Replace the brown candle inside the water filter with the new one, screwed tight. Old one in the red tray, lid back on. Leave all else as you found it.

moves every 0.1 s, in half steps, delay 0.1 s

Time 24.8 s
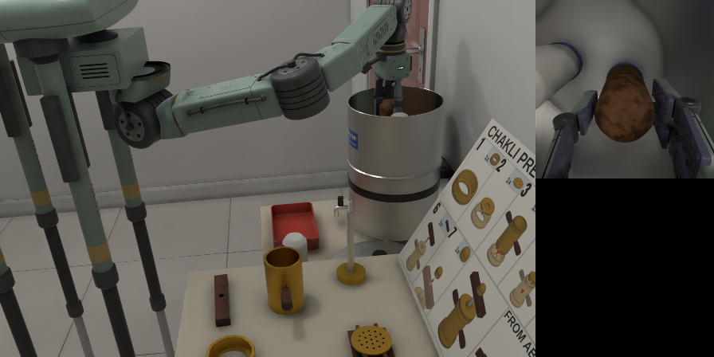C526 R568614564500600500478500598056e513573496

R500500500500604500500
R500500500500608500500
R500500500500610500500
R500500500500610500500
R500498500500610500500
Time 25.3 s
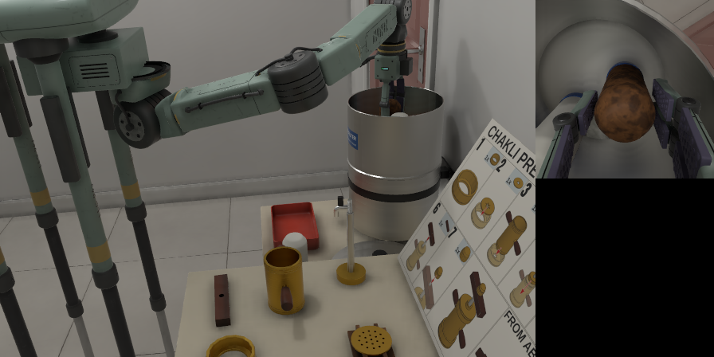C526 R568614564500600500567500574056e512569496

R500500500500608500500
R500500500500608500500
R500500500500610500500
R500500500500610498500
R500500500500610500500
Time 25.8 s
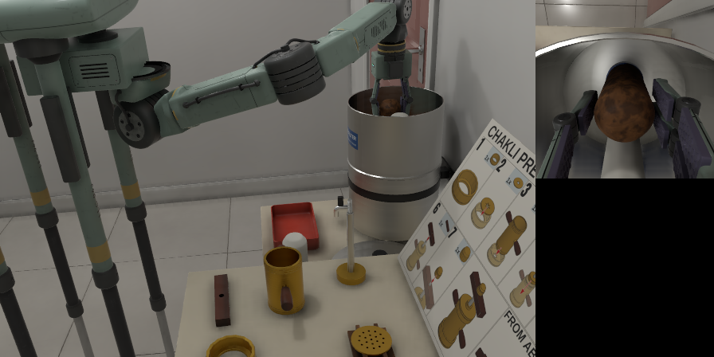C526 R568614564500600500599500487056e510565496

R500498500500610500500
R500500500500608500500
R500500500500608500500
R500500500500608500500
R500500500500610500500e498496500
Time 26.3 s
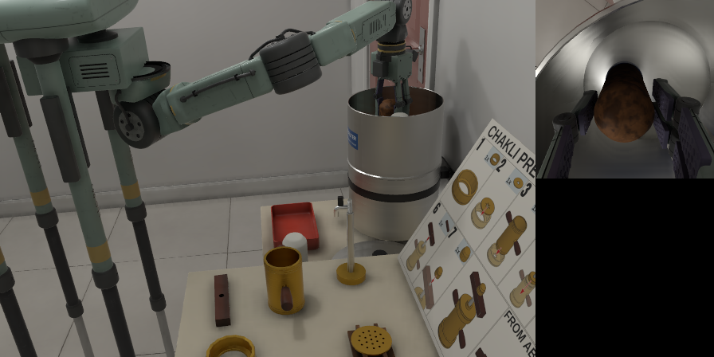C526 R568614564500600500544500410056e509560497

R500500500500608498500e502506498
R500500500500610500500
R500500500500610500500e496492500
R500500500500610500500e500504498
R500500500500608500500
